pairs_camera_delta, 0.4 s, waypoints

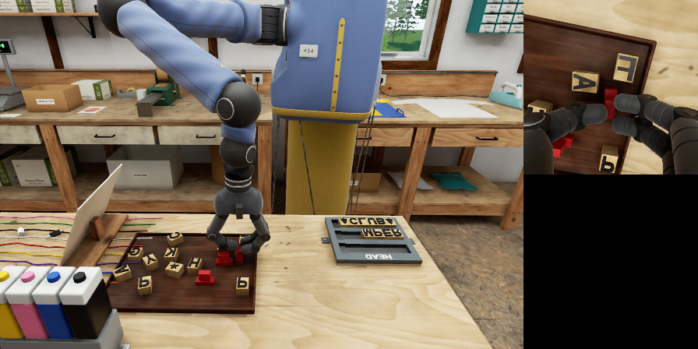R -56 183 793, -2 89 46, 99 -3 11, 6, tips 0 -16 159, 15 13 160, -15 13 160. Base. Camera 554, 0 -90 -44

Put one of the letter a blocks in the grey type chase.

position x=+0 y=+0 z=+0 grip=+7 thumb thumb_x=+0 thumb_y=-4 thumb_z=+0 index index_x=+0 index_y=+4 index_z=+0 middle middle_x=+0 middle_y=+4 middle_z=+0 | base forward=+0 left=+0 turn_left=+0.0
